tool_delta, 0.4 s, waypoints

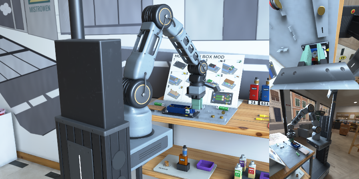R 289 380 1316, 0 100 0, -51 0 -86, 19. Base. Camera 1281, -1 21 98, 100 3 0

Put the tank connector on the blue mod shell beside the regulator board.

R501500503500500500481 B500500500
